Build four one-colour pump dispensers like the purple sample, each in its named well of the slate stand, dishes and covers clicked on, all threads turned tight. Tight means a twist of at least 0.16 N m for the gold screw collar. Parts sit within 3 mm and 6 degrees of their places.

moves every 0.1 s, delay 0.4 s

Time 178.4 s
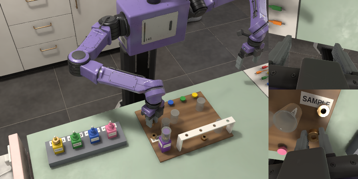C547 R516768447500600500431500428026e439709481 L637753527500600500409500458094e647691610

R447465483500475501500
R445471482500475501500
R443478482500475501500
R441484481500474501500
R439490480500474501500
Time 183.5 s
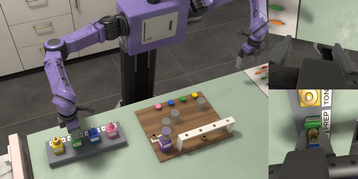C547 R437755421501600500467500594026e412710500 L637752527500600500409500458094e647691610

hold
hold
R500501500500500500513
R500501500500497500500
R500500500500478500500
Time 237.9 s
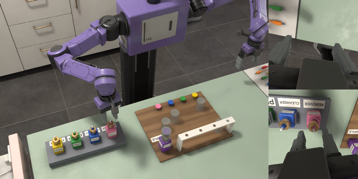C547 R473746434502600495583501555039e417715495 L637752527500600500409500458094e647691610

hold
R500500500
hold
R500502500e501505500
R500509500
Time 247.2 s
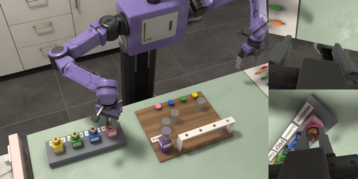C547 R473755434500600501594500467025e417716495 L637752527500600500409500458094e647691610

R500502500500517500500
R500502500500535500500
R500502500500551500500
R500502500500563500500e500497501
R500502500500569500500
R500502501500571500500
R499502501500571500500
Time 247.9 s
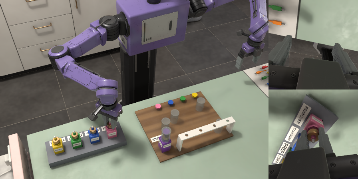C547 R473755434500600500586500448025e417715495 L637752527500600500409500458094e647691610

R499502501500571500500e498497501
R499502500500571500500
R500502500500571500500
R500502501500571500500
R500502501500572500500e500498499
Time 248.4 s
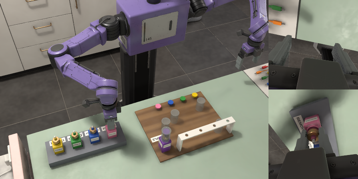C547 R473756434500600500512500401025e416713495 L637753527500600500409500458094e647691610

R499502501501572500500
R499502501501572500500
R499502501501571500500
R499502501501571500500
R500502501501571500500e500500499
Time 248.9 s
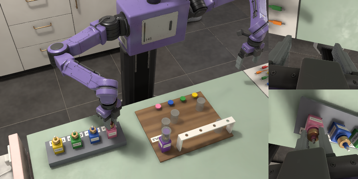C547 R473756434500600499427500432025e416712496 L637752527500600500409500458094e647691610

R500502500501571500500
R500502500501571500500
R500502501501571500500
R500502501500568500500
R500502501500550500500
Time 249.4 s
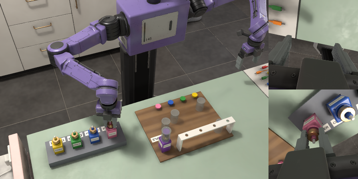C547 R473756434500600499402500520025e416711496 L637752527500600500409500458094e647691610

R499502501500530500500
hold
hold
hold
hold
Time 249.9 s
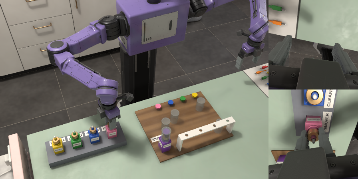C547 R473756434500600499450501587025e416709496 L637753527500600500409500458094e647691610

R500501500501500501514
R500500500501496501500
R500499500501477500500
R500499500500455500500e500505499
R500499501500437500500
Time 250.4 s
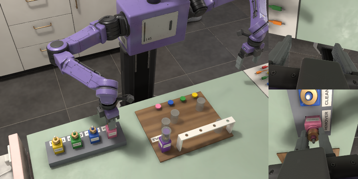C547 R473756434500600499457501590025e416709496 L637753527500600500409500458094e647691610

R500500501500429500500
R499500500500426500500
R499500500500425500500
R499500500500424500500e499505500
R500500500500424500500
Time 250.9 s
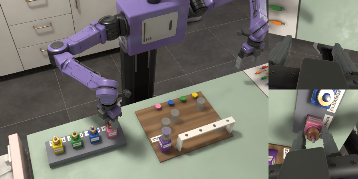C547 R473756435500600500422500562039e416710496 L637752527500600500409500458094e647691610

R500500500500424500500
R500500500500424500500
R500500500500424500500e500505498
R500500500500424500500
R500500500500424500500
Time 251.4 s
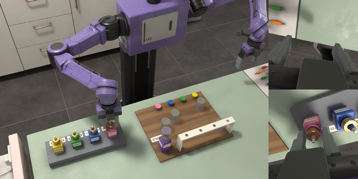C547 R473756435500600500406500467039e416711496 L637753527500600500409500458094e647691610

R500500500500424500500
R500500500500424500500e501505499 Le500499500
R500500500500424500500
R500500500500424500500
R500500500499424500500
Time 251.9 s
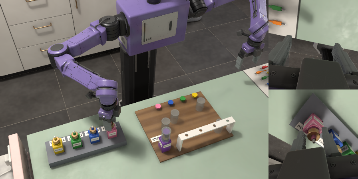C547 R473756434501600500478500402039e416713495 L637752527500600500409500458094e647691610

R500500500499424500500e501506500
R500500500499428500500
R500500500500446500500
hold
hold
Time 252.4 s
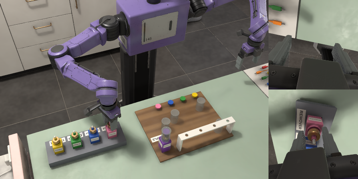C547 R473756434500600501564500423039e417714495 L637752527500600500409500458094e647691610

R500500500500496500500
hold
R500500500500500500461
hold
hold
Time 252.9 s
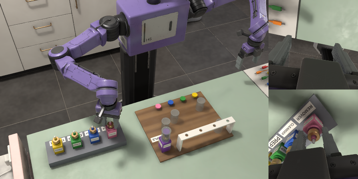C547 R473756434500600500598500480039e417716495 L637752527500600500409500458094e647691610

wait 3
R500501500500508500500
R500502500500518500500
R500502500500537500500
R500502501500554500500
R500502501500567500500e499498501 Le501500500
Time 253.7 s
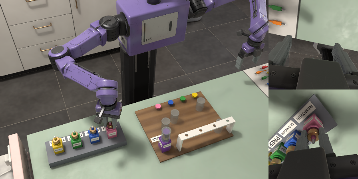C547 R473756434500600500598500480026e417716495 L637752527500600500409500458094e647691610

R500502501500573500500
R500502500500575500500
R499502500500576500500
R499502500500576500500e499497501
R499502500500576500500
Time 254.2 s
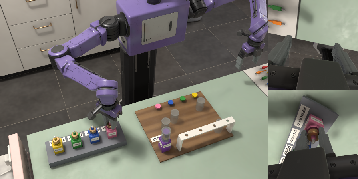C547 R473756434500600500578500437026e417715495 L637753527500600500409500458094e647691610

R499502501500576500500
R499502501500576500500
R499502501500576500500e499497500
R500502501501576500500
R500502500501576500500
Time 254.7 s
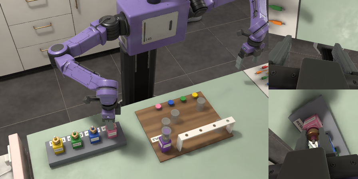C547 R473756434500600500489500401026e416713495 L637753527500600500409500458094e647691610

R500502500501576500500
R500502500500576500500e500497500
R500502501500575500500
R499502501500570500500
R499502501500563500500
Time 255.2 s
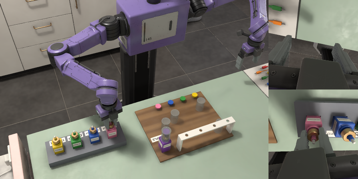C547 R473756434500600499410500456026e416712496 L637752527500600500409500458094e647691610

R499502500501553500500
R499502500501546500500e500502499
R499502501501542500500
R499502500500538500500
R499502500500528500500
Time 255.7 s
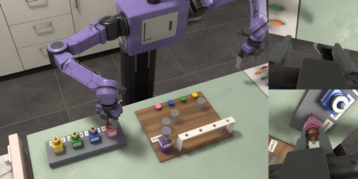C547 R473756434500600499413501549026e416710496 L637753527500600500409500458094e647691610

hold
hold
hold
hold
hold
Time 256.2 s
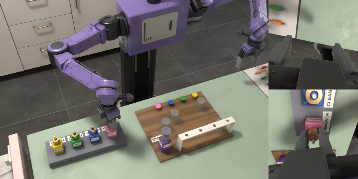C547 R473756434500600500448500585026e416710496 L637753527500600500409500458094e647691610

R499502500500502501514
hold
hold
hold
hold
hold
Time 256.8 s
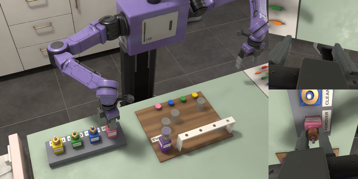C547 R473756434500600500455500589030e416710496 L637753527500600500409500458094e647691610

R500486500
R502474502
R514463508500497499500
R528461517500493500500
R545470527500488500500
R555481534500484500500
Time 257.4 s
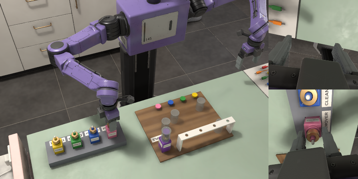C547 R473757434499600500456500590039e416710496 L637752527500600500409500458094e647691610

R563491538501482500500e522493483
R565497540501481500500e528493480
R566499540501481500500e531494479
R567500541500482500500e536493478
R567500541500482500500e540493478
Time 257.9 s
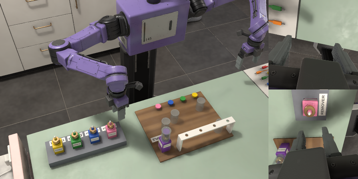C547 R484744441500600499448501585039e420705493 L637752527500600500409500458094e647691610

R567501541500482499500e543488480
R567504541501482499500e547485482
R566507540500481499500e552488483
R566512540500482500500e554494484
R565517539500481500500e557500486
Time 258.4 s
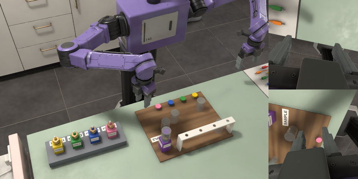C547 R507743455499600500430500571039e432703485 L637752527500600500409500458094e647691610

R564523539500482499500e559508488
R563527538500482499500e558513491
R562531537500482499500e561516495
R561533537501482499500e562519499
R559534536500482499500e561522503
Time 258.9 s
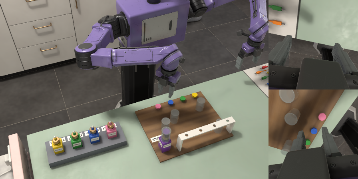C547 R532745471499600499415500552039e452699478 L637752527500600500409500458094e647691610

R555532533500483499500e555523506
R546527527500486499500e547519508
R535520521500489499500e536514508
R521512512e520511505
R511506506e510506503
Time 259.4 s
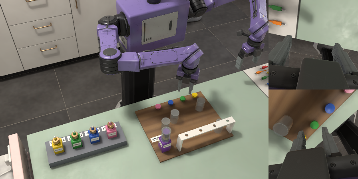C547 R559758487499600500404499528039e476704476 L637753527500600500409500458094e647691610

Le499497499
hold
hold
hold
hold
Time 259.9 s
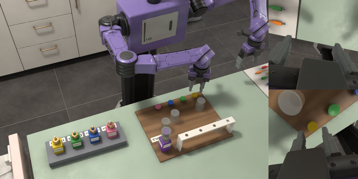C547 R571765495499600500401499514039e490710479 L637752527500600500409500458094e647691610

hold
R499500499
hold
hold
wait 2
R500508500
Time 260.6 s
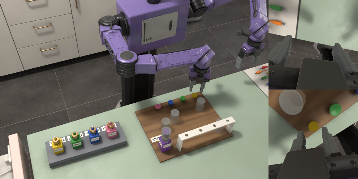C547 R572765495500600500401500514039e490709479 L637753527500600500409500458094e647690610

R500517500500500499500
R500524500e499516499
R499526499e499518499 Le500500500
R499525500e500519500
R499522500
R500515500
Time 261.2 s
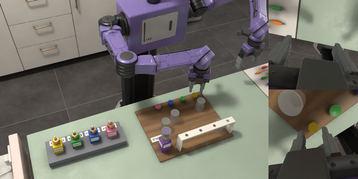C547 R572767495500600500401500514039e490710479 L637752527500600500409500458094e647691610

hold
R500503500
hold
hold
hold
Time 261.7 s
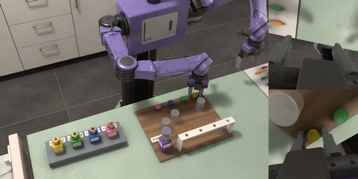C547 R572776494500600500401500514039e489716479 L637752527500600500409500458094e647690610

R500500500500500500461
hold
hold
hold
hold
hold
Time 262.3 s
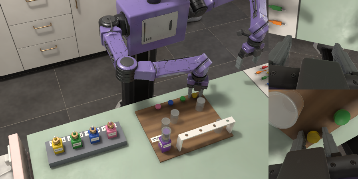C547 R572777494501600500401501514039e489717479 L637753527500600500409500458094e647690610

R500489500
R499479499
R494470497e494483498
R486468493500501500500e486482496
R471467486500502500500e471482493
R457467478501503501500e455483491
R446466472501503501500e444482492
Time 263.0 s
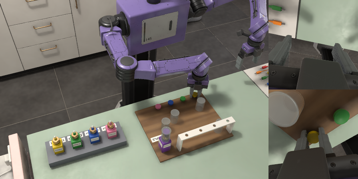C547 R572775494501600500401501514025e489715479 L637753527500600500409500458094e647690610

R440465469501503501500e438483495
R437465468500504501500e437481500
R437465468500504501500e437483504
R437466468500504501500e439486508
R436467468500504501500e439488512
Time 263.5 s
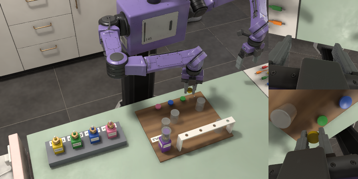C547 R561762489501600500401501516025e477709476 L637752527500600500409500458094e647690610

R434470467e442492515
R433474466500504501500e443496518
R432480465501504501500e445499521
R431485465500504501500e448504523
R430491464500504501500e450508525
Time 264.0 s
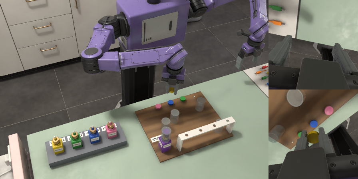C547 R537749476501600500402501521025e453703477 L637753527500600500409500458094e647691610

R429495464500504501500e454510526
R429498464500504501500e459511526
R429500464500504501500
R429500464500504501500
R429500463500504501500
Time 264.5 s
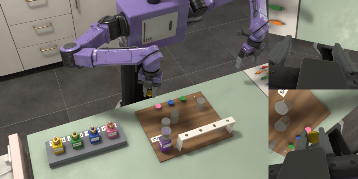C547 R512741463501600500403501526025e432703485 L637753527500600500409500458094e647691610

R428500463500504501500
R429500463
R429501464500503501500
R429501464500504501500
R429501464500504501500
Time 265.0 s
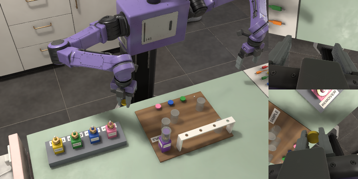C547 R485740449501600500405501531025e417706495 L637753527500600500409500458094e647691610

R429500464500504501500
R429500464499504501500e499503500
R429502464499504501500e503505495
R430505465499504501500e507502491
R433508466500504501500e511501488
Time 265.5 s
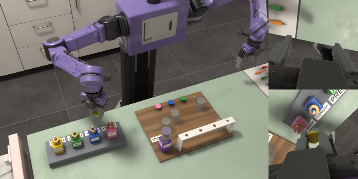C547 R457740434501600500407500536025e411708501 L637752527500600500409500458094e647691610

R444510471
R456510477499502501500
R473508486
hold
hold
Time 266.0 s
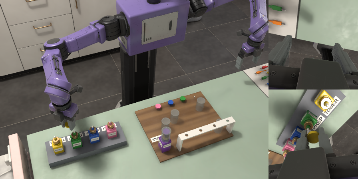C547 R431741421501600501408500540025e413709499 L637752527500600500409500458094e647691610

R498501499
hold
hold
R500503500
R500506500
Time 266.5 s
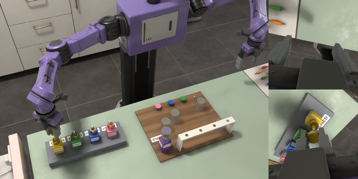C547 R419744415500600500409500542025e416709496 L637752527500600500409500458094e647691610

R500509500
R500511500
R500511500
R500512500
R500512500
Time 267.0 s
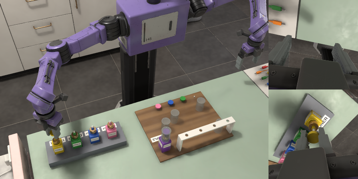C547 R419745414500600500409500542025e416709496 L637752527500600500409500458094e647691610

R500512501
R500509500
R500506500
R499501499
R499497499
